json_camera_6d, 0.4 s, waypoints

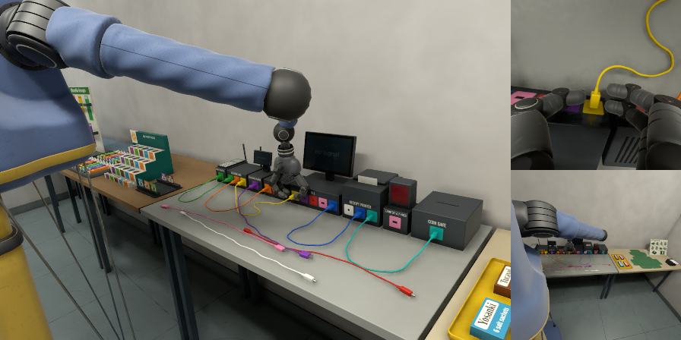R 137 105 1353, 13 92 38, -77 -15 62, 30, tips 0 -27 159, 15 25 160, -15 26 160. Base. Camera 570, -9 -95 -31
{"arm": {"position": [0.137, 0.105, 1.353], "rotation": [-0.623, 0.375, -0.687, -0.771, -0.147, 0.619], "gripper": 0.030, "thumb": [0.000, -0.027, 0.159], "index": [0.015, 0.025, 0.160], "middle": [-0.015, 0.026, 0.160]}, "base": [0.000, 0.000, 0.000]}

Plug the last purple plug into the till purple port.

{"arm": {"position": [0.115, 0.108, 1.252], "rotation": [-0.884, 0.295, -0.362, -0.443, -0.286, 0.850], "gripper": 0.030, "thumb": [0.000, -0.027, 0.159], "index": [0.015, 0.026, 0.160], "middle": [-0.015, 0.026, 0.160]}, "base": [0.000, 0.000, 0.000]}
